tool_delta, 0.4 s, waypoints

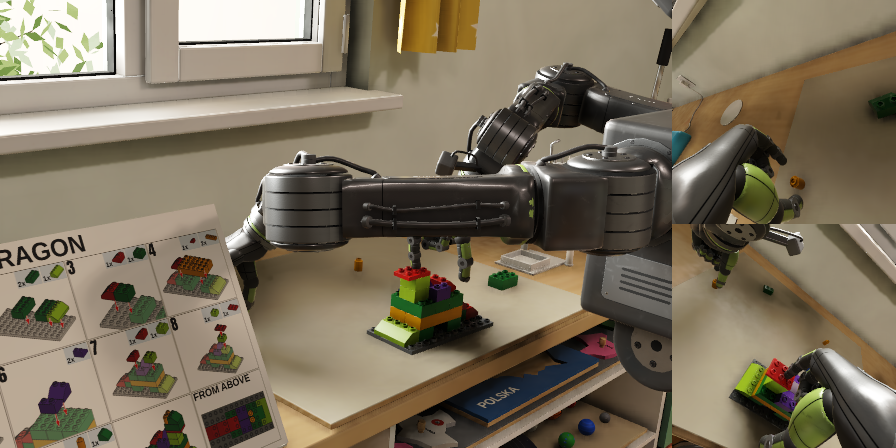R 175 421 1227, 7 99 -8, -66 10 74, 52, tips 15 1 124, 15 93 125, 6 43 74, -10 40 66, -21 39 59. L -140 504 1217, -1 100 1, 100 1 -8, 26, tips 15 -19 124, 15 -75 125, 6 -44 74, -10 -40 66, -21 -39 60. Base. Camera 558, 2 28 96, 100 -6 0

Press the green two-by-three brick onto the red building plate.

R500498487502501500500t501499500i501500500m500500499r500500500l500500499 L500500499500500500501t500500500i501500500m500500500r500500499l500500500 B500500500
